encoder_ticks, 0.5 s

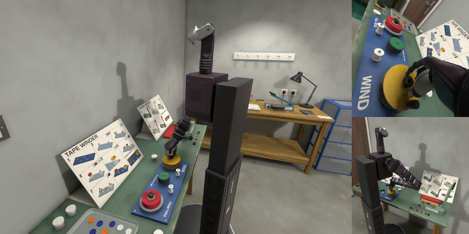R joints 43 19 -113 127 6 -66 51, 183 98 82, -1 0 -100, 31 95 0, 17, tips 5 18 104, 21 58 106, 5 38 59, -8 35 51, -18 34 48. Torso joints 792. Base. Camera -344 758 686, 56 -74 -38, -80 -61 1
2542,2265,767,3492,2112,1298,2623,17,5,18,104,21,58,106,5,38,59,-8,35,51,-18,34,48,792,0,0,2048

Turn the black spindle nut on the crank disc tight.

2543,2265,768,3492,2112,1298,2623,0,10,36,103,20,40,102,5,38,59,-8,35,51,-18,34,48,792,0,0,2048
